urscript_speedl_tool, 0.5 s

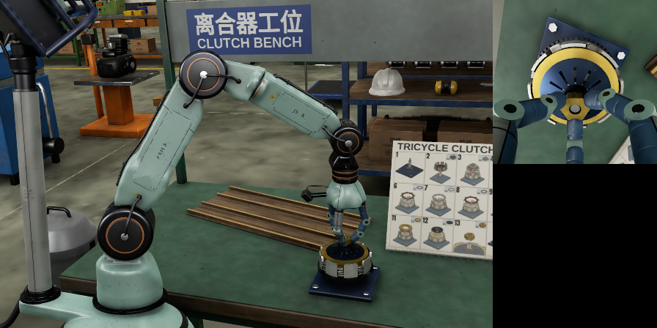R 194 646 1219, -1 100 0, 48 0 88, 22, tips 0 -19 146, 17 9 146, -16 9 146. Base. Camera 772, -2 34 94, 100 7 0

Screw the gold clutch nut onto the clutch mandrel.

speedl(in_tool([0.000, -0.001, 0.001, -0.01, 0.00, 2.02]), a=5)
rq_move(243)
set_thumb([0.000, 0.000, 0.000])
set_index([0.000, 0.000, 0.000])
set_middle([0.000, 0.000, 0.000])
set_base([0.000, 0.000, 0.000])
